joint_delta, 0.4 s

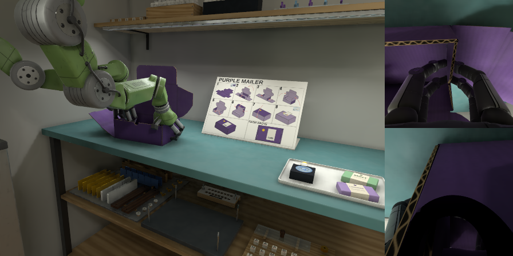R joints -5 -18 37 75 21 -79 -68, 532 -159 12, 45 2 -89, -10 100 -3, 11, tips 18 -16 128, 18 10 124, -18 11 126, -18 -16 130. L joints -25 -13 43 69 24 -108 -28, 490 59 41, 25 9 -96, -7 99 7, 0, tips 19 4 146, 18 -10 145, -18 -6 143, -18 8 144. Torso joints 833. Base. Camera -309 -733 320, 84 47 -25, 50 -87 3

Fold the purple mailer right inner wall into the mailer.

R505500481496494545477501t500499500i500501500m500501500r500500499 L500505497495499502499500t500490495i500510496m500515492r500484492 T499 B500500500
